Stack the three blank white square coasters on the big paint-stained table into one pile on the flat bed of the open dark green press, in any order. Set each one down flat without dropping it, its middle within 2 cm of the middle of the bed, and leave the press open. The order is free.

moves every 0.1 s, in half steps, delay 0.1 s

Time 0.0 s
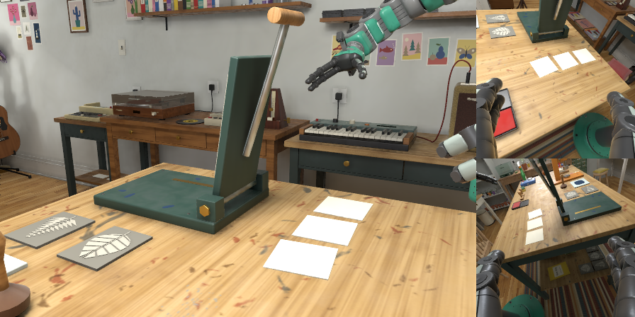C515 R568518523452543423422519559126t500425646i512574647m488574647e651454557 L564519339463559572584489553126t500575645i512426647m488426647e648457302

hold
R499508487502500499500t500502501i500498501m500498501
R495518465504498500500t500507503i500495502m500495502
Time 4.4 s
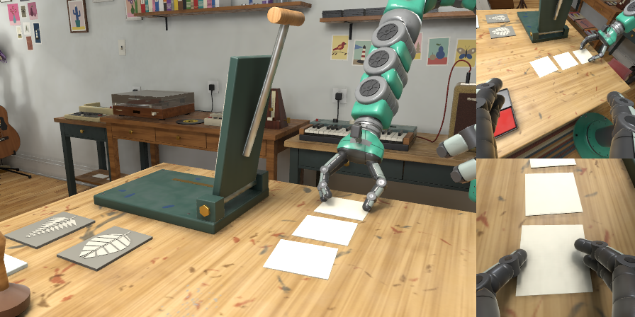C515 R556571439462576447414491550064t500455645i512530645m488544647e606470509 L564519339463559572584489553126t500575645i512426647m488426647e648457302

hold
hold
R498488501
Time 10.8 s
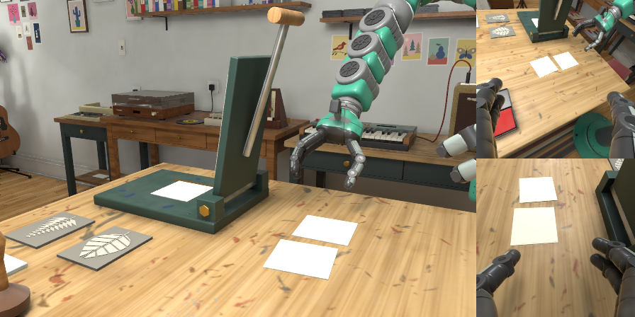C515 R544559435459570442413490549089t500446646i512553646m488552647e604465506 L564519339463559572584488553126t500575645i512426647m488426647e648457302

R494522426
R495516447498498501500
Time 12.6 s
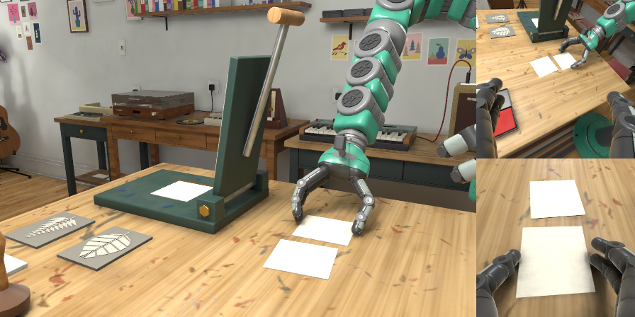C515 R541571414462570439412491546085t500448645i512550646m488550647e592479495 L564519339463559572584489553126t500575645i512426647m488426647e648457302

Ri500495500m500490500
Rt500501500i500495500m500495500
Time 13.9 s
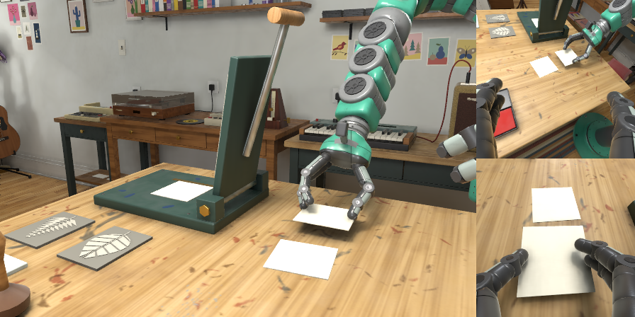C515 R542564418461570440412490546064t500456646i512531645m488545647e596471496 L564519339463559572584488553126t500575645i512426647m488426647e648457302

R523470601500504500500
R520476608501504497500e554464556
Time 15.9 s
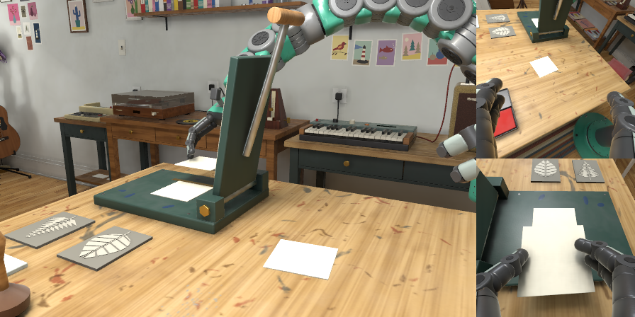C515 R483556465459571443414491551064t500456646i512531645m488545647e567475504 L564519339463559572584489553126t500575645i512426647m488426647e648457302

R461536444
R477538467
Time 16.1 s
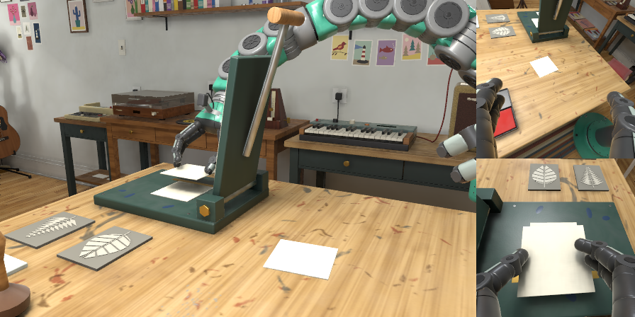C515 R477558456458571443414491551064t500456646i512531645m488545647e562479497 L564519339463559572584489553126t500575645i512426647m488426647e648457302

R492532484
R498520497
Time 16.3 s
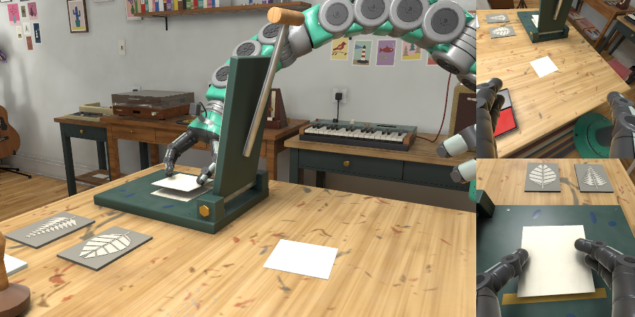C515 R474562452458570443415491551064t500456646i512531645m488545647e559483494 L564519339463559572584489553126t500575645i512426647m488426647e648457302

R499508498
R500502500
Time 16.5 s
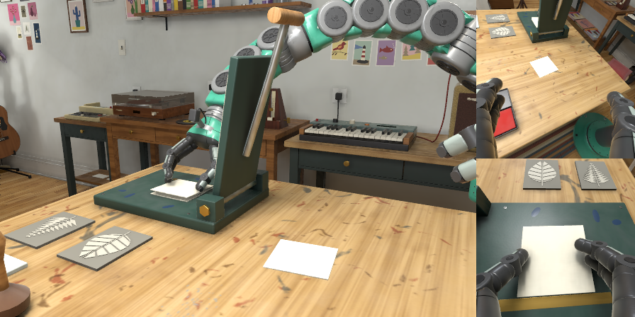C515 R474565451458570443415491552064t500456646i512531645m488545647e558484493 L564519339463559572584489553126t500575645i512426647m488426647e648457302

hold
hold
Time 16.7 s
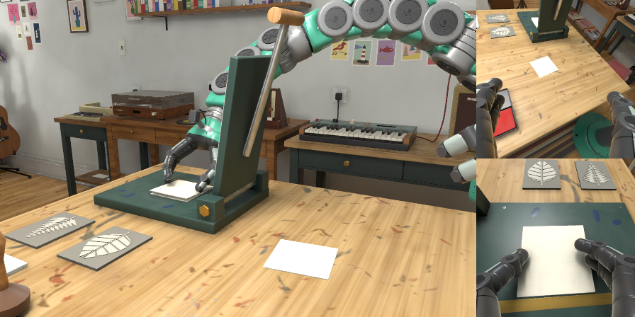C515 R474565451457570443415490552064t500456646i512531645m488545647e558484493 L564519339463559572584489553126t500575645i512426647m488426647e648457302

Rt500504500i500504501m500493500
Rt500498500i500512501m500499500
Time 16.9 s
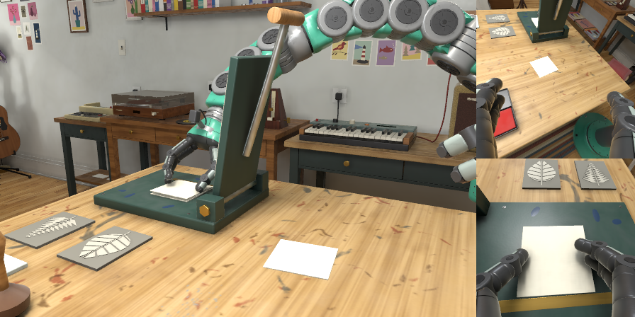C515 R474565451457570443415490552064t500456646i512531645m488545647e558484493 L564519339463559572584489553126t500575645i512426647m488426647e648457302

Rt500494500i500517501m500504500
Rt500493500m500505500
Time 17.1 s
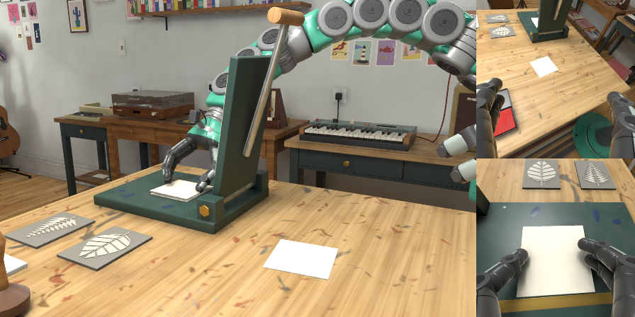C515 R474565451457570443415490552069t500455646i512538647m488544647e558484493 L564519339463559572584489553126t500575645i512426647m488426647e648457302

Ri500508500
hold
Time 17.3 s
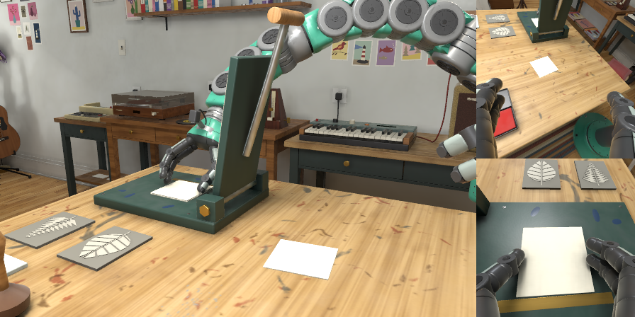C515 R474565451457570443415490552080t500451646i512547647m488548647e558484493 L564519339463559572584489553126t500575645i512426647m488426647e648457302

hold
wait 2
R504480507t500498500i500503500m500503500
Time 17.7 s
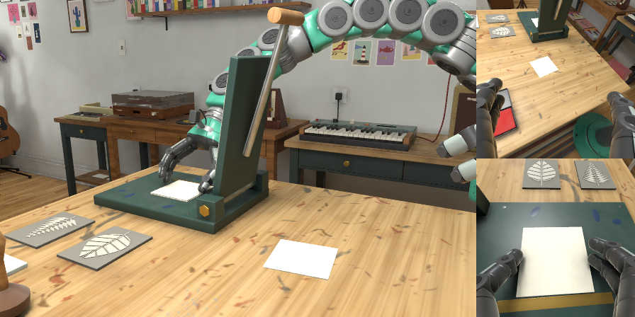C515 R474565451457570443415490552083t500449646i512549647m488549647e558484493 L564519339463559572584489553126t500575645i512426647m488426647e648457302

R512460519m500502500
R525458543498500501500t500497500i500503500m500503500
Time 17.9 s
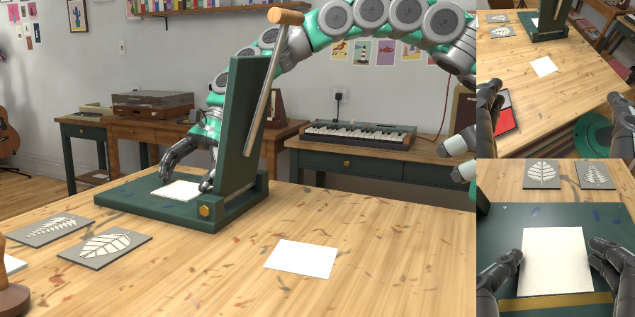C515 R474563452457570443415490552084t500449646i512550647m488550647e559483494 L564519339463559572584488553126t500575645i512426647m488426647e648457302

R538468568497500502500i500502500
R548478583495500503500
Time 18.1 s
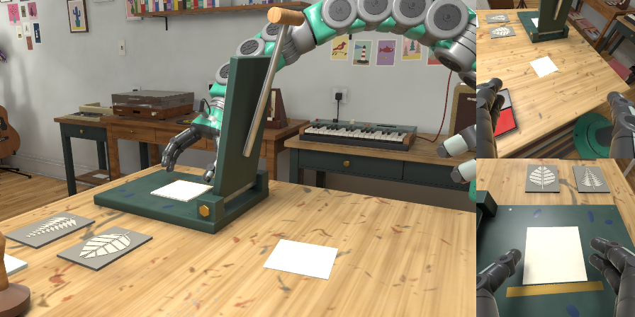C515 R477559456457570443415490552087t500447646i512552647m488551647e562479497 L564519339463559572584488553126t500575645i512426647m488426647e648457302

R556488585495500503500
R569490577497500502500
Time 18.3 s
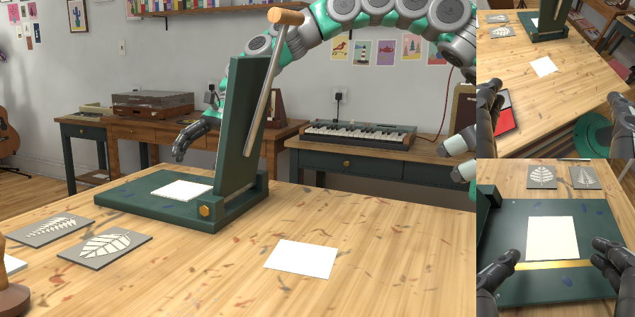C515 R482556465455568442416490553089t500446646i512552647m488552647e567476505 L564519339463559572584488552126t500575645i512426647m488426647e648457302

R582490559
R597496527499498498500
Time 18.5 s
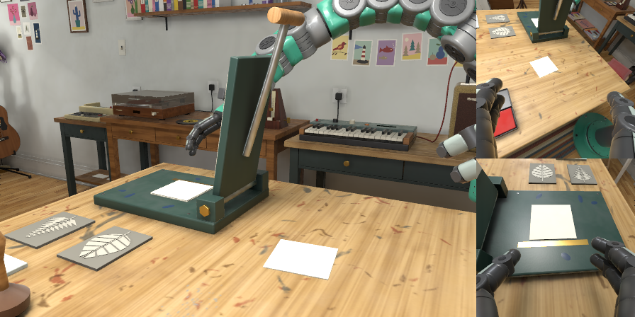C515 R489555473454566441416489554089t500446646i512553647m488552647e574474514 L564519339463559572584488552126t500575645i512426647m488426647e648457302

R603494499e572464528
R601496477501498497500e566464508
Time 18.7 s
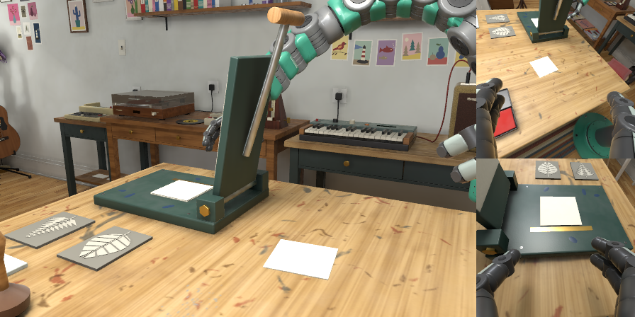C515 R499554477453566441416489554089t500446646i512553647m488553647e583471520 L564519339463559572584488552126t500575645i512426647m488426647e648457302

R598498464502498496500
R596500454504496495500
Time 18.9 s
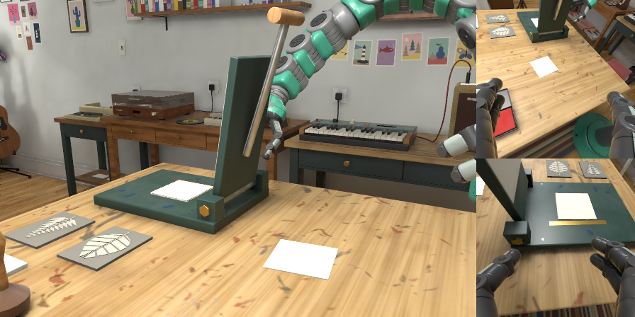C515 R510554475453565441416489554089t500446646i512553647m488553647e591467521 L564519339463559572584488552126t500575645i512426647m488426647e648457302

R595502448503496493500
R590500444
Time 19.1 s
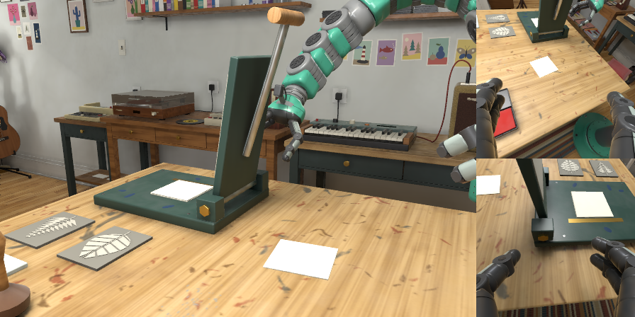C515 R521554470454567441416489553089t500446646i512553647m488553647e598464521 L564519339463559572584488552126t500575645i512426647m488426647e648457302

R586502437502496496500
R576504426504496495500
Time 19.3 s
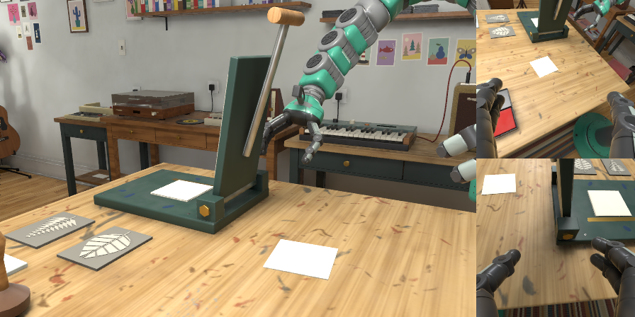C515 R530554464455567442416489553089t500446646i512553647m488553647e604462520 L564519339463559572584488552126t500575645i512426647m488426647e648457302

R564506417504496495500
R544510409502494496500
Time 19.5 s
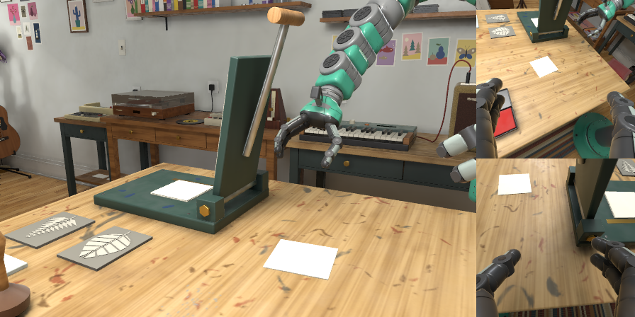C515 R539554456456569442415489552089t500446646i512553647m488553647e609461517 L564519339463559572584488552126t500575645i512426647m488426647e648457302

R526512401501494497500
R506514397499494498500
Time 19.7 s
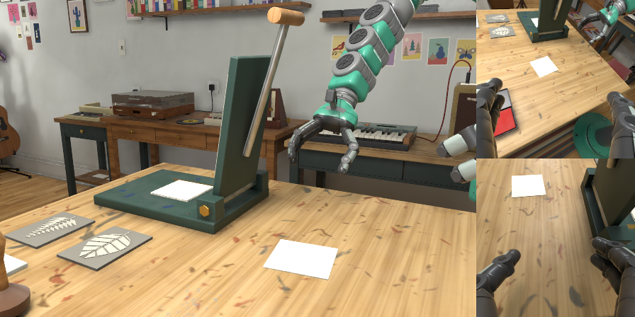C515 R544555446457570442415490551089t500446646i512553647m488553647e609461512 L564519339463559572584488552126t500575645i512426647m488426647e648457302

R487516400500494500500
R472516402500492500500
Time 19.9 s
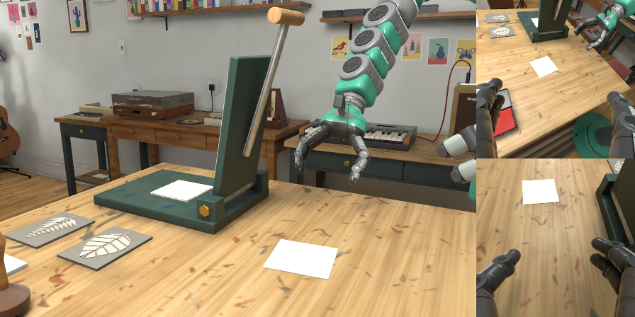C515 R545557435459570441413490549089t500446646i512553647m488553647e606462505 L564519339463559572584488553126t500575645i512426647m488426647e648457302

R464518402498492501500
R458518403497494502500
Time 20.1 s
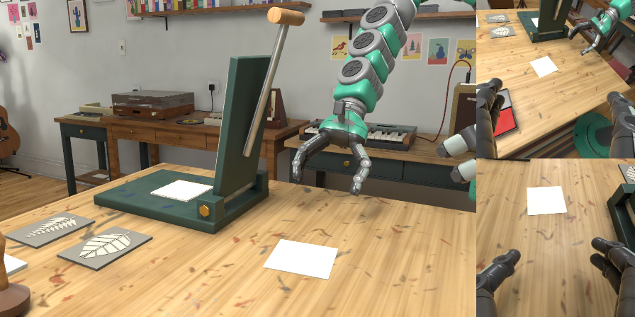C515 R542558424461570440412491546089t500446646i512553647m488553647e600464497 L564519339463559572584489553126t500575645i512426647m488426647e648457302

R455518405497496502500
R457516409498496504500
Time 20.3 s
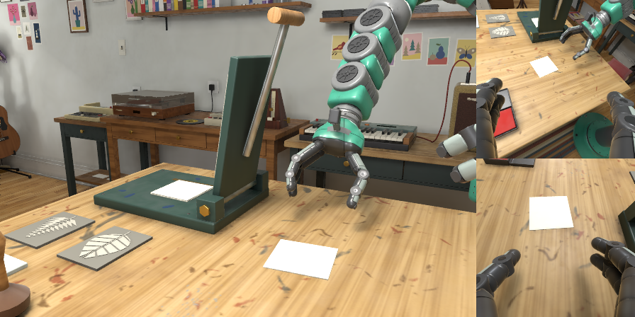C515 R538560413463570439410491544089t500446646i512553647m488553647e594466488 L564519339463559572584489553126t500575645i512426647m488426647e648457302

R460516417498496504500
R469512435499496503500
